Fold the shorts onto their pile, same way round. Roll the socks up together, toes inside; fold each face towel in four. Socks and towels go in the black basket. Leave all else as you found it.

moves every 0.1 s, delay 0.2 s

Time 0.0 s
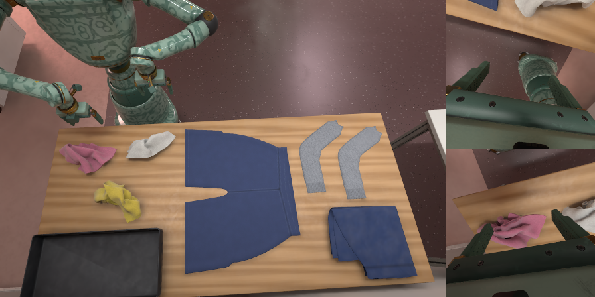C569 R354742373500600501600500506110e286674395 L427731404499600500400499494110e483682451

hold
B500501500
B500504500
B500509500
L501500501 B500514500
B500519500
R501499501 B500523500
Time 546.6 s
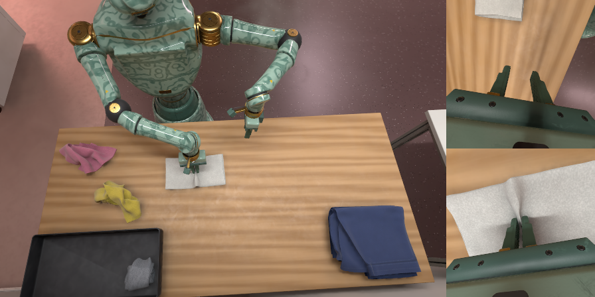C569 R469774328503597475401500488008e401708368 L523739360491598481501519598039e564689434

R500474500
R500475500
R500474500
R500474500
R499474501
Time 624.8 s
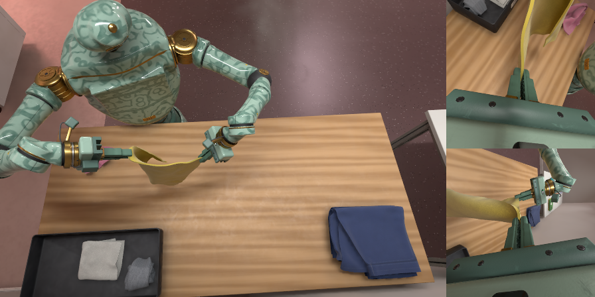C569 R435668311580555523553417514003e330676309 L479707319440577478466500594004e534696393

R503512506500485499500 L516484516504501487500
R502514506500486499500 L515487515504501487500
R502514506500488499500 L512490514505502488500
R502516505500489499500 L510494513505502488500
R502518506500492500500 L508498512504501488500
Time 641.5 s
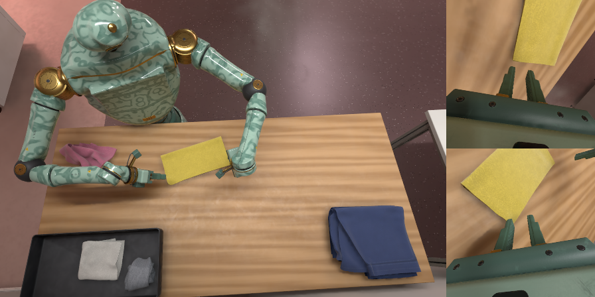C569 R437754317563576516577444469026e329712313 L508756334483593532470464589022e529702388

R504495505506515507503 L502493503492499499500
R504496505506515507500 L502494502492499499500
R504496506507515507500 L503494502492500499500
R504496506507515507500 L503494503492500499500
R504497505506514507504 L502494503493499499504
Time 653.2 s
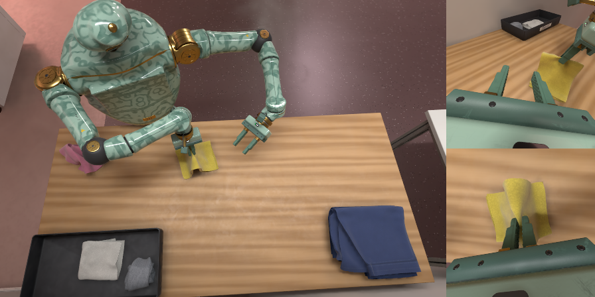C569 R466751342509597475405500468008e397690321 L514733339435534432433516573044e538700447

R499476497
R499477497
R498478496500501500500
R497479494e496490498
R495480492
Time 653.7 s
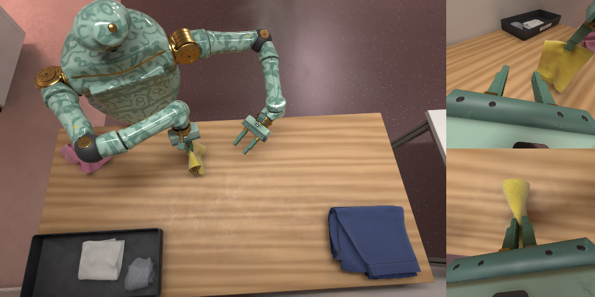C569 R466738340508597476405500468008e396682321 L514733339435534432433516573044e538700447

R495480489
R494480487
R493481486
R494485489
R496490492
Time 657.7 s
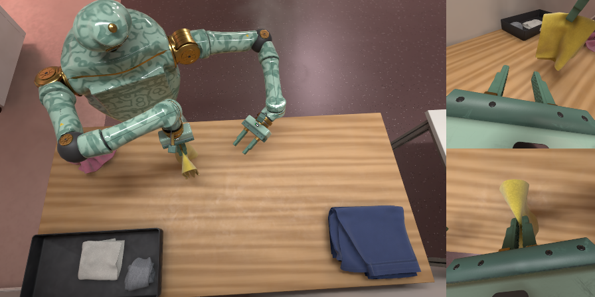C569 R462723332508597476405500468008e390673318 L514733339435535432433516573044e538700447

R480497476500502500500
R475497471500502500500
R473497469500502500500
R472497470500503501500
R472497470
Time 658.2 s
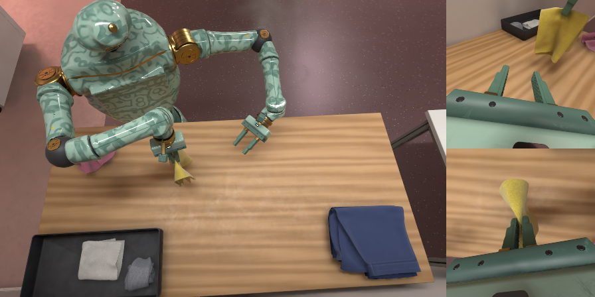C569 R454722322508597476405501470008e381673313 L514733339435534432433516573044e538700447

R472497471500502501500
R471498471500503500500
R470498471499503500500
R470498471499502500500
R471497472500502500500
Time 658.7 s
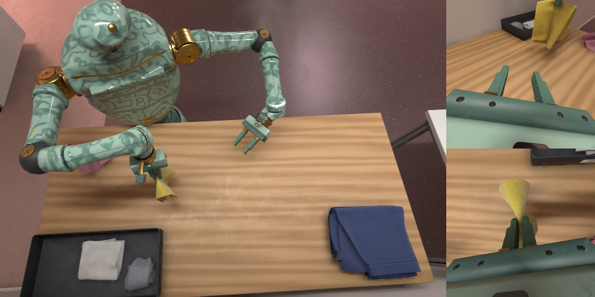C569 R440721306507597476403500474008e364672308 L514733339435534432433516573044e538700447

R470498473500503501500e472505498
R469499474500503501500e474505499
R469499474500503500500e472501501
R469498474500503500500e473501502
R468498475499503501500e474501503
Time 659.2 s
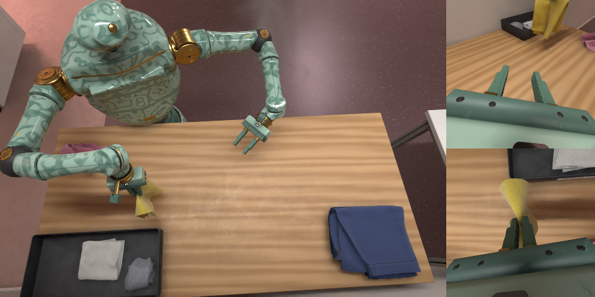C569 R424721291506597475403500478008e348674307 L514733339435535432433516573044e538700447

R468500476e475500504
R467500476499502501500e477501504
R466499477500503501500e477501505
R466499478500503501500
R466499477500503501500
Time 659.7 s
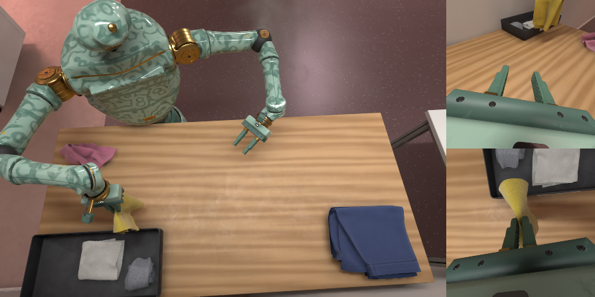C569 R407721277504597474402499481008e334674308 L514733339435535432433516573044e538700447

R465500478500503501500
R465500478499503501500
R464499478499503501500
R463499479500503502500
R464499480
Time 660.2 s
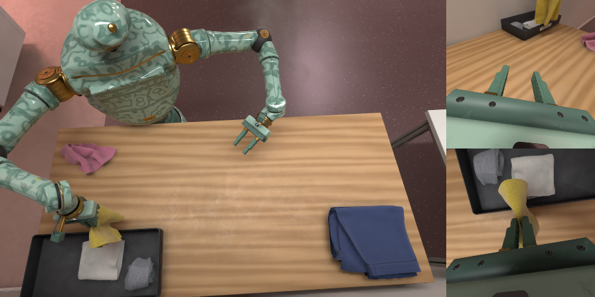C569 R389721265502597474401498486008e323675311 L514733339435535432433516573044e538700447

R464499480499502501500
R464499479499503501500
R464499480500503501500
R464500480500503501500
R464500480499503502500
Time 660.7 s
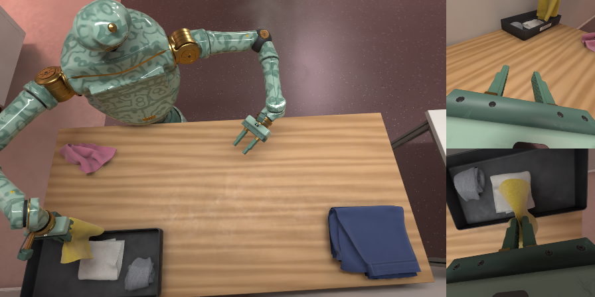C569 R369721253499597474401497490008e315676315 L514733339435535432433516573044e538700447

R463500480
R463501480499501502500
R462505480499501503500
R462510480499501504500
R469516484499501505500
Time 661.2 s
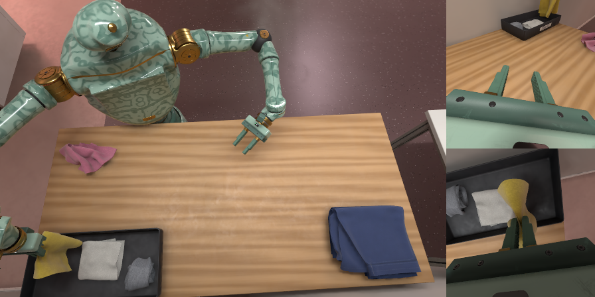C569 R350721242496597474400494493008e312677316 L514733339435535432433516573044e538700447

R477521490500500507500
R486522494499500507500
R493519497499500505500
R498511500
R500503501500500501500
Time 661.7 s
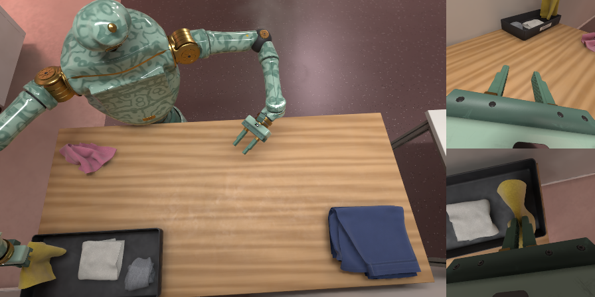C569 R335730234487596474401485494008e313680315 L514733339435535432433516573044e538700447

hold
hold
hold
hold
hold
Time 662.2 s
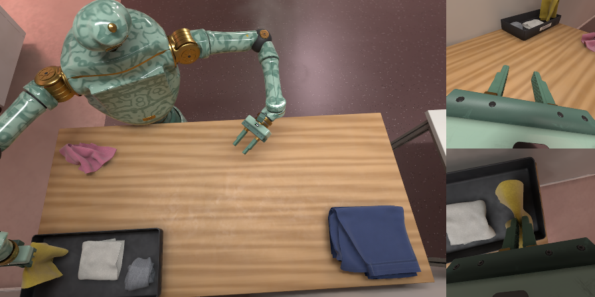C569 R335733234485595473402483493008e313681315 L514733339435535432433516573044e538700447

hold
hold
hold
hold
hold
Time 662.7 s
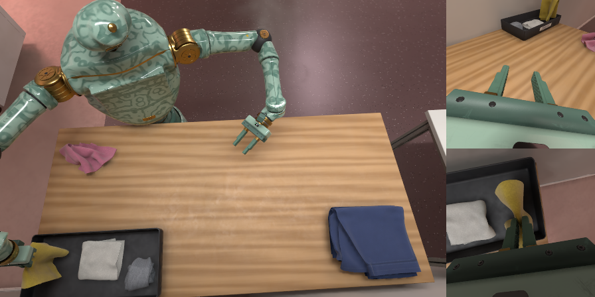C569 R335733234485595473402483493008e313681315 L514733339435535432433516573044e538700447

hold
hold
hold
hold
hold
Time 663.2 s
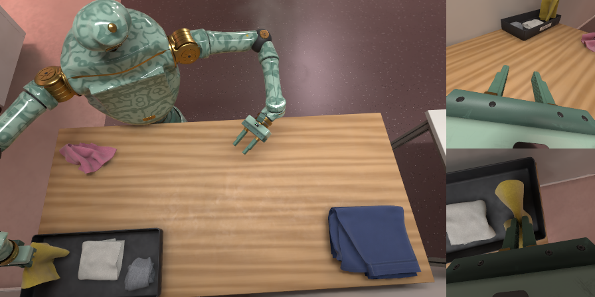C569 R335733234485595473402483493008e313681315 L514733339435535432433516573044e538700447

hold
hold
hold
hold
hold
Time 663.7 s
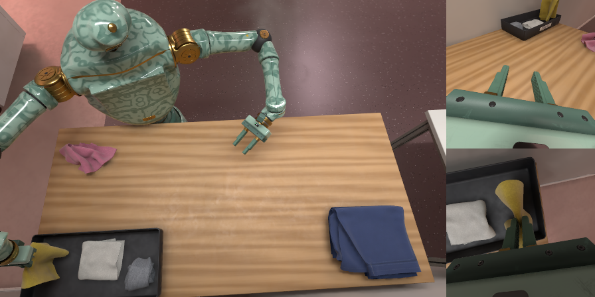C569 R335733234485595473402483493008e313681315 L514733339435535432433516573044e538700447

hold
hold
hold
R498501500499501503500
R496504500499501507500
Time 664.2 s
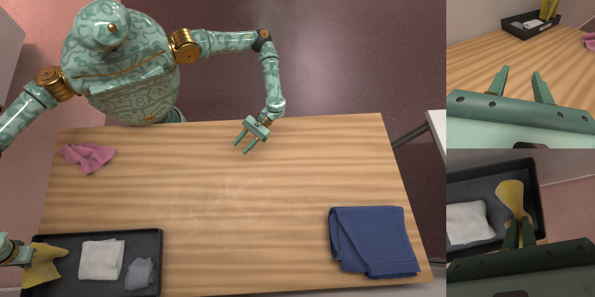C569 R335733234485595473402483493008e313681315 L514733339435535432433516573044e538700447

R494506500499500510500
R492506500499500512500
R490506500499500513500
R489507500500500513500
R487507500500500513500
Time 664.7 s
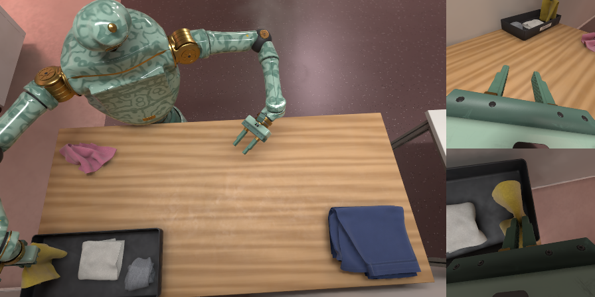C569 R332736234471591472405468494008e315681314 L514733339435535432433516573044e538700447

R485506500499500513500
R486505500499501513500
R491505500499501511500
R501505500499500508500
R510505501499500505500
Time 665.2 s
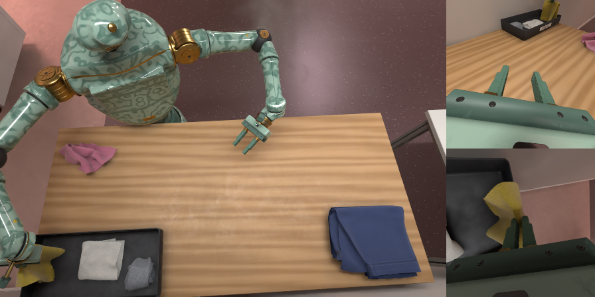C569 R325739234450582471415447495008e318682313 L514733339435535432433516573044e538700447

R516505502500500503500
R519505501500500503500
R519506501500500503500
R517507502500500502500
R516507502500500502500e515499495
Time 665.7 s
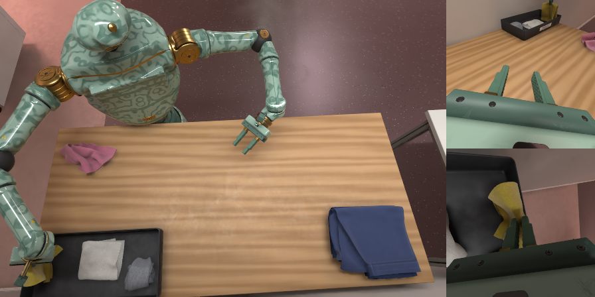C569 R332743234444577471420440495008e324683310 L514733339435535432433516573044e538700447

R515507501e515497496
R515508501500500502500
R514509501500500502500
R513510501
R513510501499500501500
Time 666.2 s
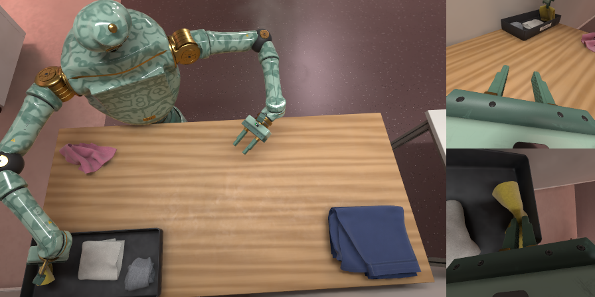C569 R340747235441575471422437495008e332684308 L514733339435535432433516573044e538700447

R513511502499500502500
R512512501
R512512501500500501500
R512512501500500501500
R511512501
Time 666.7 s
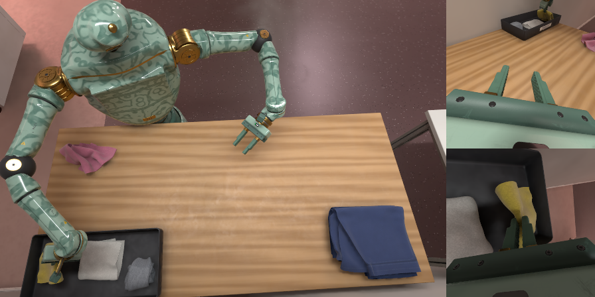C569 R346753235439574470424436496008e339688306 L514733339435535432433516573044e538700447

R511513501500500501500
R511513501
R511513501500499501500
R511513501499499501500
R510513501499500501500
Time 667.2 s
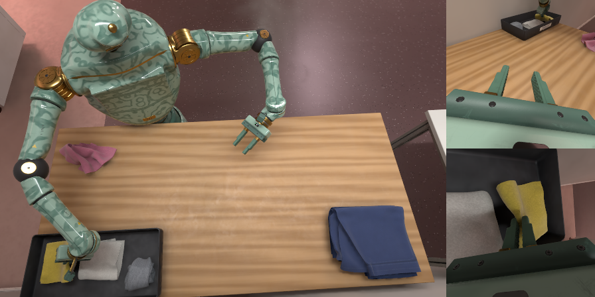C569 R353761235438573471425434495008e346693306 L514733339435535432433516573044e538700447

R508510501
R505507501500500501500
R503503501
hold
hold
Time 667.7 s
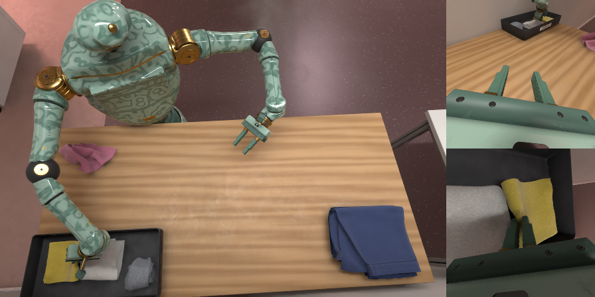C569 R357766236437572470426433495008e352698306 L514733339435535432433516573044e538700447

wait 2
R499502500
R497504500500500500510
R497502500500500500508
R497498500500500500506
R496496500
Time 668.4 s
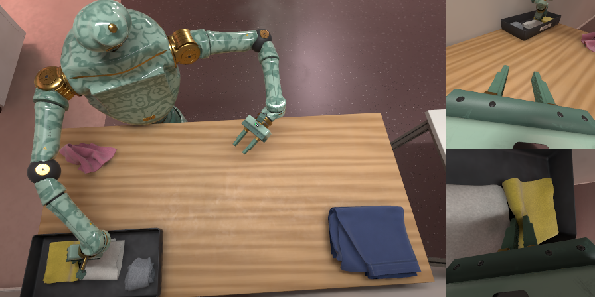C569 R357767236437572470426433495018e353699306 L514733339435535432433516573044e538700447

R496496501
R500495502
R504493502
R508491504
R511489505
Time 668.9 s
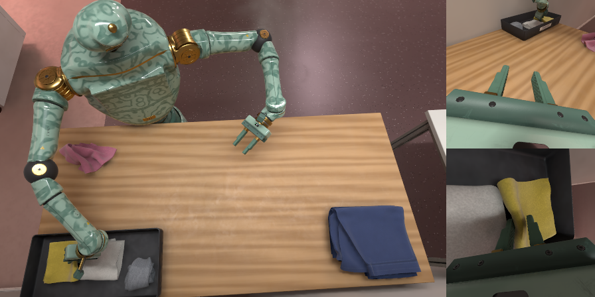C569 R356766236437572470426433495024e351698306 L514733339435535432433516573044e538700447

R514484506
R516480507
R518477509
R518474510
R518472510
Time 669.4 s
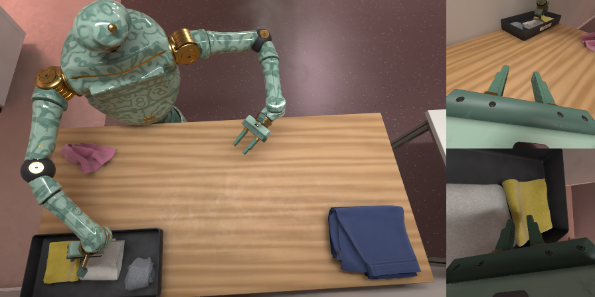C569 R361760238437572470426433495024e352692306 L514733339435535432433516573044e538700447

R515473509
R510482506
hold
hold
hold
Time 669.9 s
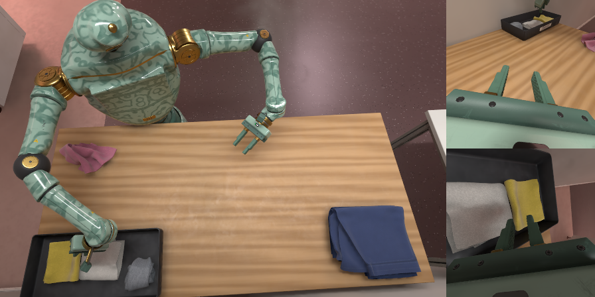C569 R371746243437572470426433495024e354683306 L514733339435534432433516573044e538700447

R501497510502501497500
R503493521505501494503
R504490531507500492500
R505490537509501490500
R506491540510501489500
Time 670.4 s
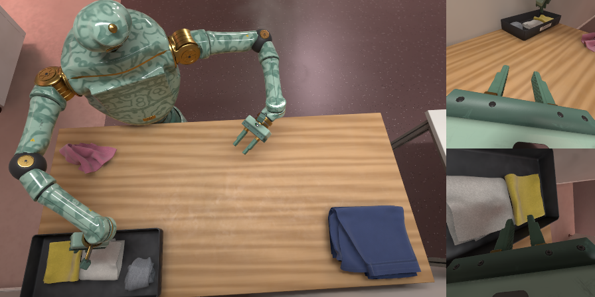C569 R371745247440575473423436493027e351681306 L514733339435535432433516573044e538700447

R506492541510501489500
R506493542511501488500
R505495543511501488504
R504496543511501488500
R504497542511501489500
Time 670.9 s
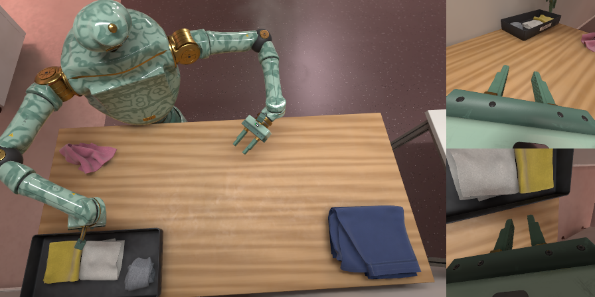C569 R375740268456589487412454484027e336675308 L514733339435534432433516573044e538700447

R503498542511501489500
R501500542510501490503
R499501542509500493500
R499502542509499496500
R499504541509499498500
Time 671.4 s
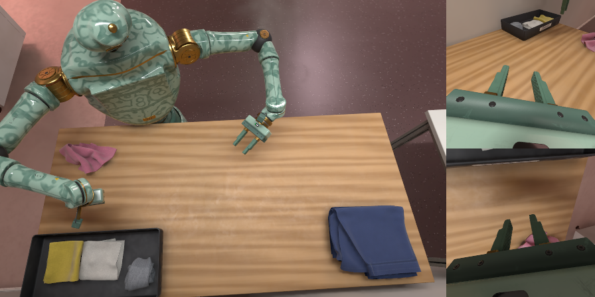C569 R376739290474597505405476479034e322678311 L514733339435534432433516573044e538700447

R498507541509498499500
R497509542508498499500
R497510541508498498503
R498513541509498498500
R498515541509498499500
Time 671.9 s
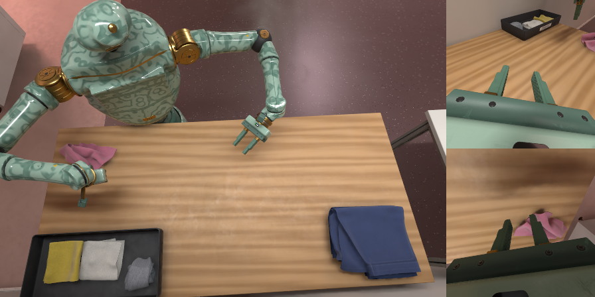C569 R375742311478596518405483473034e316682314 L514733339435535432433516573044e538700447

R498517542508498499500
R497518542508499498503
R497519541508499498500
R497520540508498498500
R498516531506498499500
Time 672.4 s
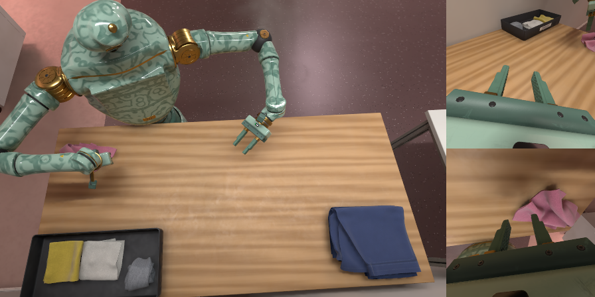C569 R374750333479593531406490468040e313691315 L514733339435535432433516573044e538700447

R499511521504499499500
R499506511
R499502504501500500500
hold
hold
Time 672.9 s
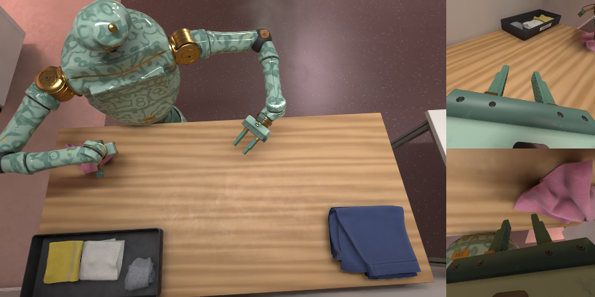C569 R373758347480590539407495465040e312698316 L514733339435535432433516573044e538700447

R499503504500499500500
R499506508500497500500
R498509511500495500500
R497512512500494500500
R496514512500494499500
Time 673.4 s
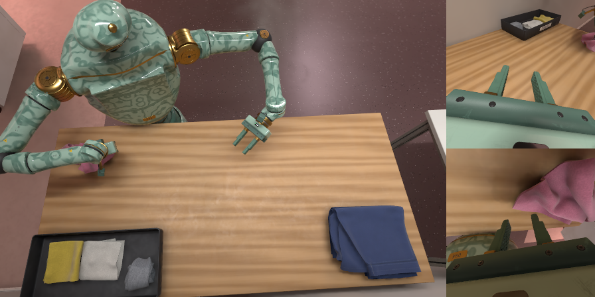C569 R372759349479590539407494463040e313699316 L514733339435535432433516573044e538700447

R496515511500495499500
R496515510500496500500
R497515509
R498513506
R498510503
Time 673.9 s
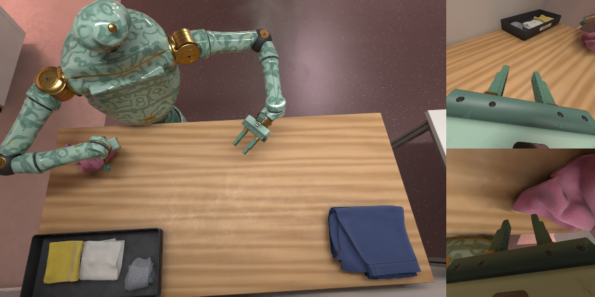C569 R370767355476590537411495454040e315704316 L514733339435535432433516573044e538700447

R499505502
hold
hold
hold
R500502500
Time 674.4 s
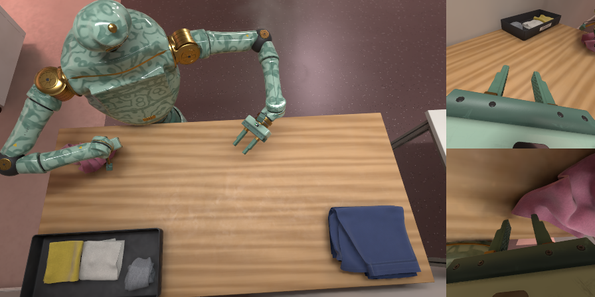C569 R370771357475590537411495454040e315706316 L514733339435535432433516573044e538700447

R500505499
R500507500
R500507500
R500507500
R500506500
R500504500
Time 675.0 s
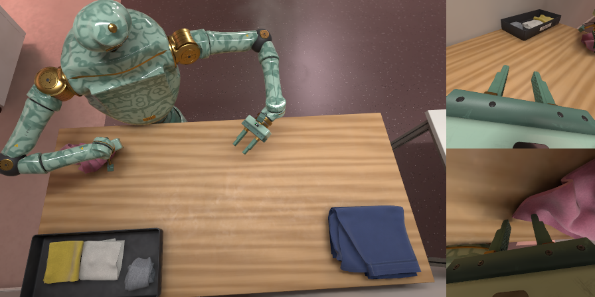C569 R370774357475590537411495454040e316708316 L514733339435535432433516573044e538700447

hold
hold
R500501500500500500494
R500501500500500500490
hold
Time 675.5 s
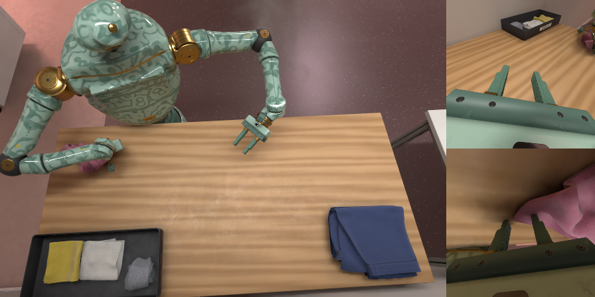C569 R370775357475590537411494454039e316708316 L514733339435535432433516573044e538700447

R500501501499500500494
hold
R500501501500500500497
R500501500500500501500
R500501500500500501495
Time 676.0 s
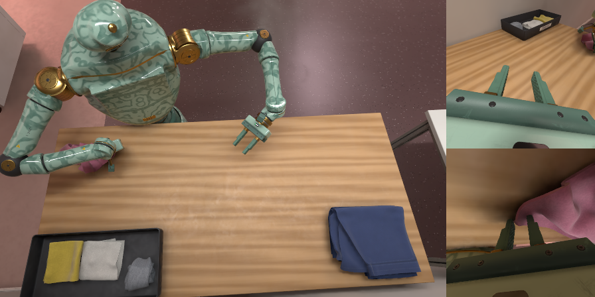C569 R370775357474590536412493454022e317708316 L514733339435535432433516573044e538700447

hold
R500501501499500501496
hold
R500501501499500501497
R500501500499500501500
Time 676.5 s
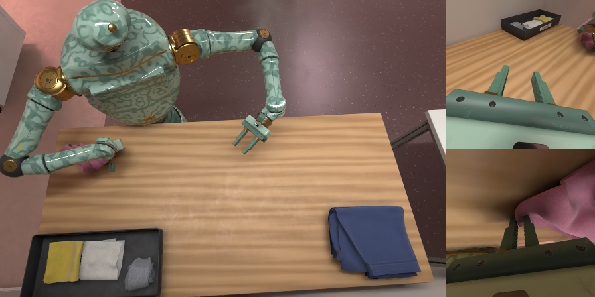C569 R370775357472589535412490454013e318709316 L514733339435535432433516573044e538700447

hold
hold
R500502500500500500497
hold
R500502500500500500503
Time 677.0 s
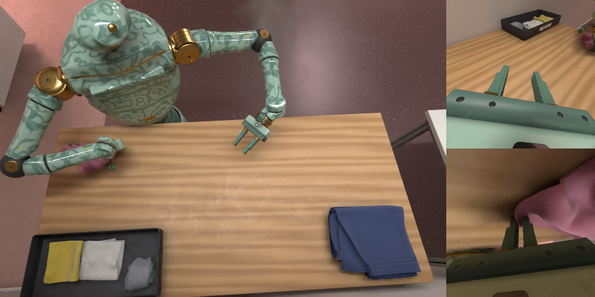C569 R370775357471589534412489454005e319709315 L514733339435535432433516573044e538700447

R500502500500500500495
hold
R500502500
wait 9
R501495498499500498500 L497500499e499507499
R503486496498501497500 L494500498500501501500e498513499
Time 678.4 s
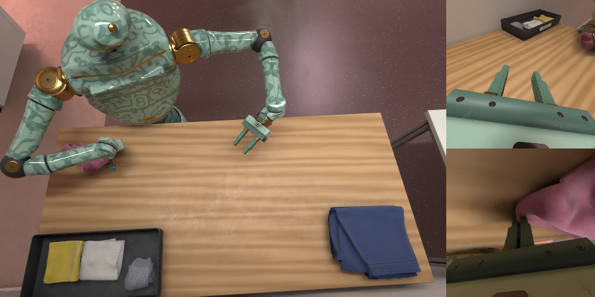C569 R370775357470589534412488454004e320709315 L514733339435535432433516573044e538700447

R505477494497501497500 L491500497500502502500e498514496
R507471492496501497500 L490499497500503502503e498514495
R508469490496501496500 L490499497500503502500e497516495
R509469490497501496500 L489499496500502502500e497515494
R510470490496501495500 L489500496500502502500e497514495
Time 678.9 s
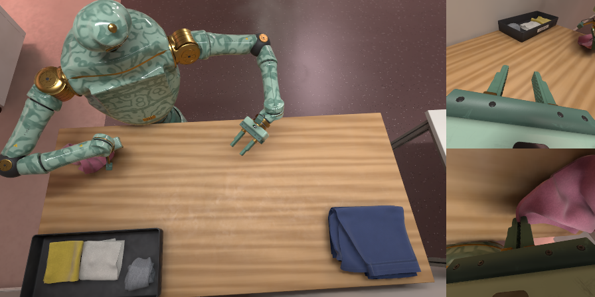C569 R372767354475592531411490455003e318704314 L511733338432533434435515574047e537706445

R511471489496501495500 L489501496500503502500e498512493
R512471488496501496500 L489500496500503502500e497513493
R513471488496501496500 L489499496500502502500e497513493
R514471488496501495500 L489500497500502502500e496513494
R515472488496501495500 L490500497500503502500e497511493
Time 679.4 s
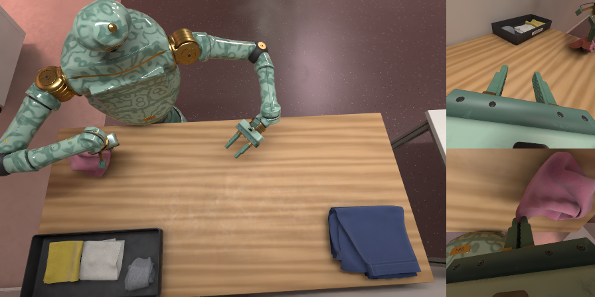C569 R378751348483596524410494458003e318695313 L505733336428531438438513578047e536713442

R516472487496502495500 L490499496500503502500e497510492
R516473487496502495500 L489500496500502502500e498509493
R516472487496501495500 L489500496500502502500e498507493
R516472487495501495500 L489499497501503501500e498506493
R517472486495501495500 L489499497501503502500e498506492
